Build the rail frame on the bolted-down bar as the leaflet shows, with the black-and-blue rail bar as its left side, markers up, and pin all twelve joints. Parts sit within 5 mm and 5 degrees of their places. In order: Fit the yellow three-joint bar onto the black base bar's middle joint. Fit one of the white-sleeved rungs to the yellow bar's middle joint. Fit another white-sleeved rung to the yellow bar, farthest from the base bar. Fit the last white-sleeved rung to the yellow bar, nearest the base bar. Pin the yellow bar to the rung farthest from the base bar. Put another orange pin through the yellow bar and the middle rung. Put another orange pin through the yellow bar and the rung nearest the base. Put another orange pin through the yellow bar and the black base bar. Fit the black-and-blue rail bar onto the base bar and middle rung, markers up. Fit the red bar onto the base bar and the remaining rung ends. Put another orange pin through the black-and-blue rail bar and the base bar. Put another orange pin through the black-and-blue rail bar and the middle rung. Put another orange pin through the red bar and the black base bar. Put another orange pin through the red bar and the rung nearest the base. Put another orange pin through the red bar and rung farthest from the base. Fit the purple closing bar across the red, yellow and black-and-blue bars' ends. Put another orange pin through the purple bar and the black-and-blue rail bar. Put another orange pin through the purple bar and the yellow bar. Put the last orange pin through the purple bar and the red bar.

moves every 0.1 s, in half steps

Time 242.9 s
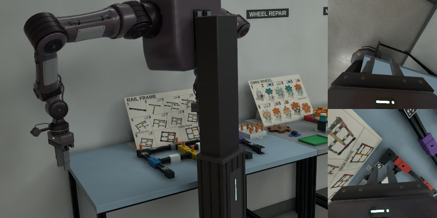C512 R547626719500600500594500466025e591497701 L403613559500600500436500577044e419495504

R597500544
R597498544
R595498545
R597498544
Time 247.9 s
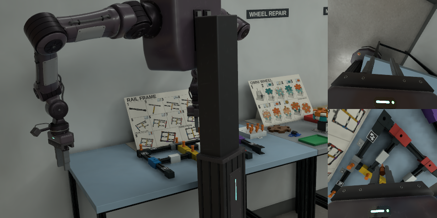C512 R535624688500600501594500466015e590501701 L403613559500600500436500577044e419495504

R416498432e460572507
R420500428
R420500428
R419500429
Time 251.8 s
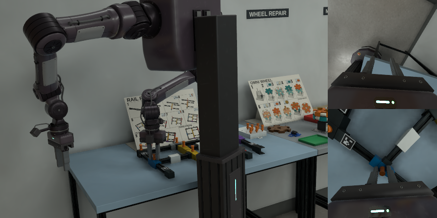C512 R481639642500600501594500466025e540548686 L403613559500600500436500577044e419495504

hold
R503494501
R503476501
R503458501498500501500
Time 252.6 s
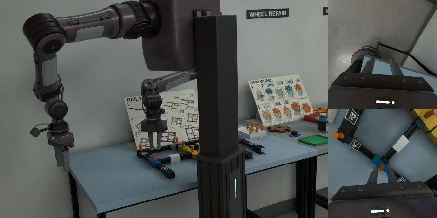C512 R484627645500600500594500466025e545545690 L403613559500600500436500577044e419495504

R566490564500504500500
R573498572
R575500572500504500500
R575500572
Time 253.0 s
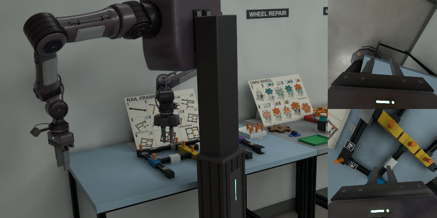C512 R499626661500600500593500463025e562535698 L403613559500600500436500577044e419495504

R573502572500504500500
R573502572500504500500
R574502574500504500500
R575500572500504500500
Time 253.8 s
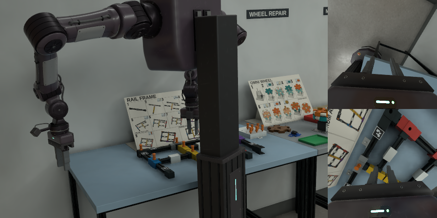C512 R531627693500600500590499457025e587506702 L403613559500600500436500577044e419495504

R573500572501504502500
R573500572501504502500
R573500572500504500500
R573500572500504500500
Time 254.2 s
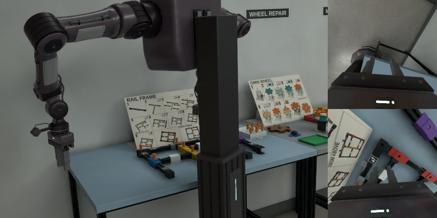C512 R547627709500600500589500455025e591497701 L403613559500600500436500577044e419495504

R574502570500504500500
R574502570500504500500
R573500570500504500500
R575500572
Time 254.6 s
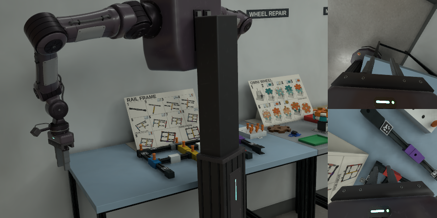C512 R563628725500600499588500452025e592493700 L403613559500600500436500577044e419495504

R573500572502504499500
R569500567
R555500552500504500500
R537500535
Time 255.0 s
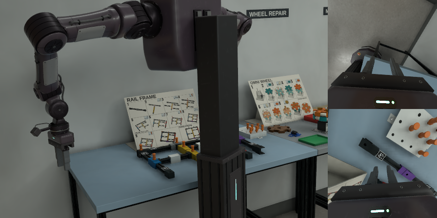C512 R578628740500600499586500450025e592495700 L403613559500600500436500577044e419495504

R518498519
hold
hold
R501498497
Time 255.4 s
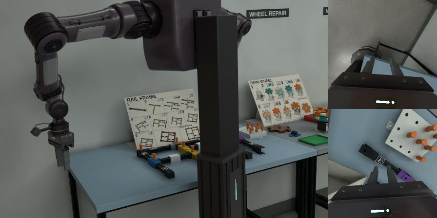C512 R580628743500600499586500449025e592496701 L403613559500600500436500577044e419495504

hold
hold
R501498497
R500498496
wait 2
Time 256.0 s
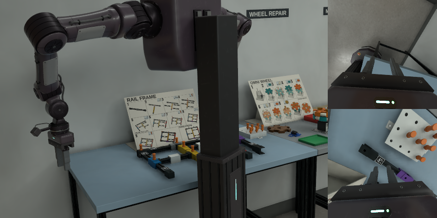C512 R580628742500600500586500449025e592496700 L403613559500600500436500577044e419495504

hold
B497499501
B490495505
B479489509
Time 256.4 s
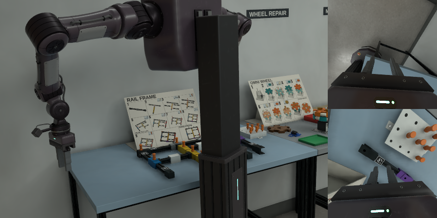C512 R581628742500600500587500450025e593496700 L406614558500600500435500576044e422495503

B468483514
B459479518
B452475521
B447472523
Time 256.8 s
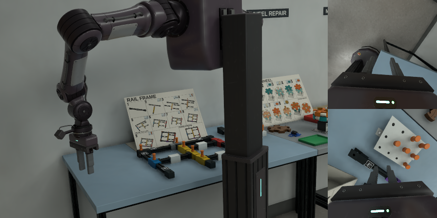C512 R594628740500600500589500455025e606496700 L430613546500600500431500572044e445495493

B445470524
B445471525
B447472524
B451474522
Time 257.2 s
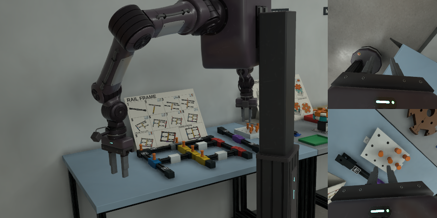C512 R609628740500600500593500462025e624496700 L460613534500600500425500567044e479495483

B457477519
B465482515
B475487511
B486493507
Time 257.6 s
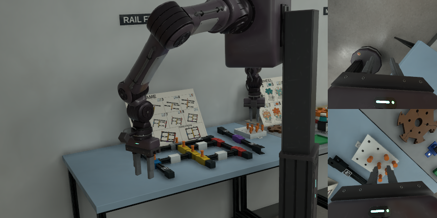C512 R618628741499600500594500466025e636496702 L478613528499600500423499563044e502495477

hold
hold
hold
hold
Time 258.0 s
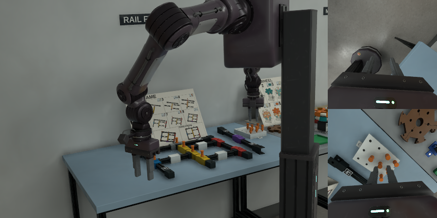C512 R617628741500600499594500466025e637496702 L477614528500600500423500563044e503495477

hold
hold
hold
hold
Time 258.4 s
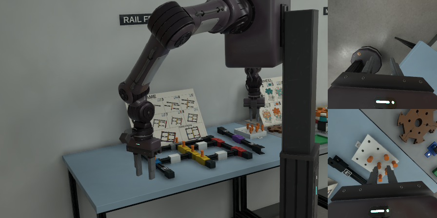C512 R618628741500600499594500466025e637496702 L478613528500600500423500563044e504495477

hold
hold
R495512497
R491526498
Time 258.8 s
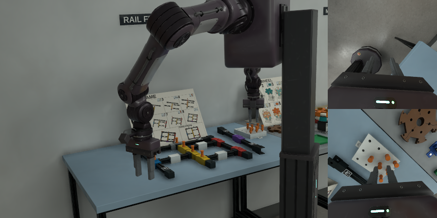C512 R617630740500600499594500466025e636497702 L478613528500600500423500563044e504495477

R487530498
R488526500
R493524497
R499522496
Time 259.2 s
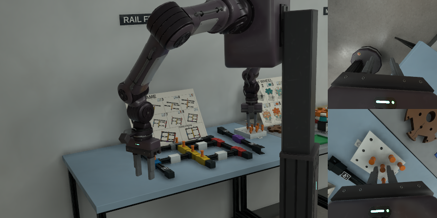C512 R614636741500600499594500466025e634504702 L478613528500600500423500563044e504495477

R502520498
R502516498
hold
R502500500
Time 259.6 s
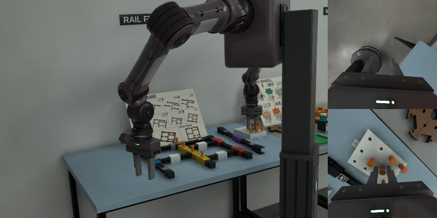C512 R614639740500600499594500466025e633507701 L478613528500600500423500563044e504495477

L502500498
hold
R502498498500500500475
hold
hold
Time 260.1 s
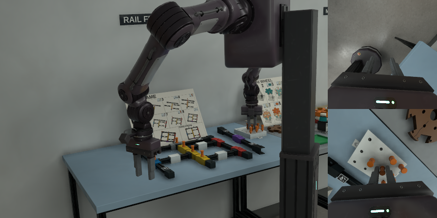C512 R615639741500600499594500466015e633507701 L478613528500600500423500563044e504495477

hold
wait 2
R500496498
R500482498
R500464498
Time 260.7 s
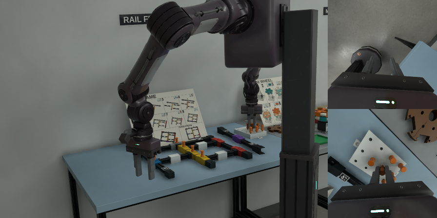C512 R614636741500600500594500466015e633506701 L478613528500600500423500563044e504495477

R500450498
R493446495
R469454487
R445468480
